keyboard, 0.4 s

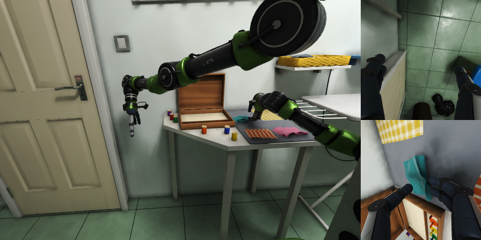R 385 354 898, -4 77 64, 4 64 -77, 30, tips 0 -24 146, 12 23 146, -12 23 147. L -259 382 826, 0 100 0, 7 0 -100, 126, tips 0 75 145, 12 -74 147, -12 -74 147. Base. Camera 1200, -1 39 92, 100 4 0

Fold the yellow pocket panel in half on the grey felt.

R> d15 r27 w8 k11 l1 x1
